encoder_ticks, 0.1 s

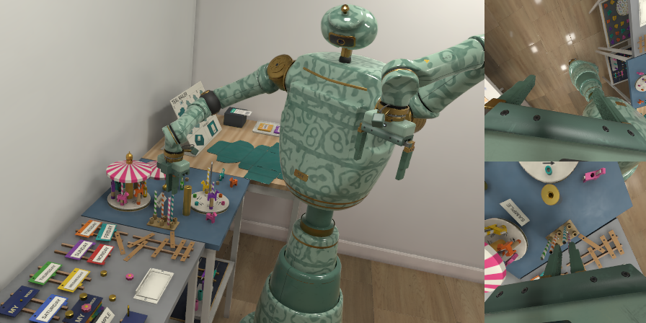R joints 39 50 -51 95 91 -104 54, 431 -327 143, 0 -1 -100, -24 97 -1, 15. L joints 9 140 0 125 161 -83 47, 300 350 502, 0 0 -100, 0 -100 0, 110. Torso joints 467. Base. Camera 1250 880 948, -62 -66 -42, -76 65 11
2493,2619,1463,3127,3083,861,2657,15,2150,3641,2050,3472,3880,1104,2586,110,467,0,0,2048

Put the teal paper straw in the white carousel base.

2477,2617,1463,3120,3063,883,2643,15,2150,3641,2051,3472,3880,1104,2586,110,467,0,0,2048
